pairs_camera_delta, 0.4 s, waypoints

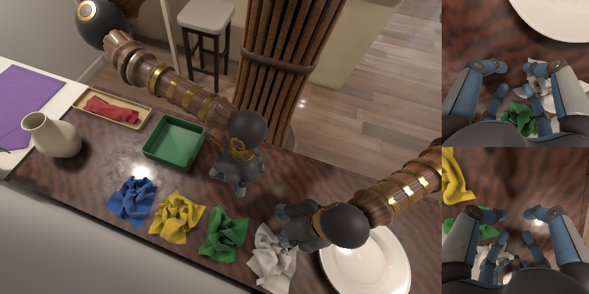R 48 96 669, -2 46 89, 99 -9 7, 53, tips 0 -36 179, 36 0 179, 0 36 179, -36 0 179. L 224 246 656, -2 35 94, 73 65 -22, 51, tips 0 35 179, 35 0 179, 0 -35 179, -36 0 179. Base. Camera 745, 2 -47 -88

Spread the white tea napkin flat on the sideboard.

R: position x=+0 y=+0 z=+0 grip=+1 thumb thumb_x=+0 thumb_y=+0 thumb_z=+0 index index_x=+0 index_y=+0 index_z=+0 middle middle_x=+0 middle_y=+0 middle_z=+1 ring ring_x=+0 ring_y=+0 ring_z=+1 | L: position x=-1 y=+20 z=+29 rotation rx=-0.4 ry=+0.1 rz=+0.5 thumb thumb_x=+0 thumb_y=-1 thumb_z=+0 index index_x=-1 index_y=+0 index_z=+0 middle middle_x=+0 middle_y=+0 middle_z=+1 ring ring_x=+1 ring_y=+0 ring_z=+1 | base forward=+0 left=+0 turn_left=+0.0
